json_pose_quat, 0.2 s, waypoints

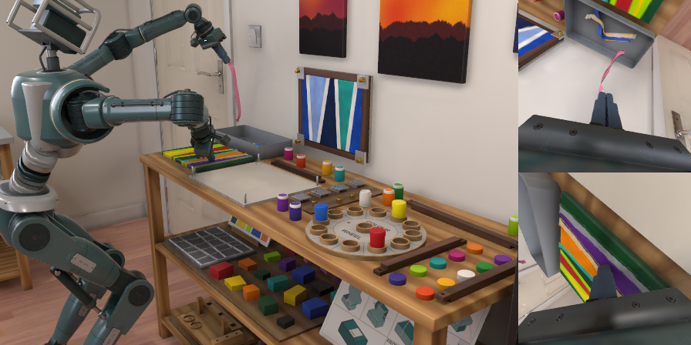R 485 -129 30, 45 46 -77, -54 -55 -64, 0. L 679 81 336, 55 -13 -83, -10 97 -22, 1. Base. Camera -380 -1786 541, 52 81 -29, 84 -55 -3
{"right": {"position": [0.485, -0.129, 0.030], "rotation": [0.315, -0.870, 0.355, -0.131], "gripper": 0.000}, "left": {"position": [0.679, 0.081, 0.336], "rotation": [0.279, -0.077, 0.953, -0.091], "gripper": 0.001}, "base": [0.000, 0.000, 0.000]}

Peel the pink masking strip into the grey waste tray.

{"right": {"position": [0.486, -0.128, 0.024], "rotation": [0.312, -0.871, 0.357, -0.129]}, "left": {"position": [0.680, 0.081, 0.335], "rotation": [0.278, -0.078, 0.953, -0.091], "gripper": 0.000}}
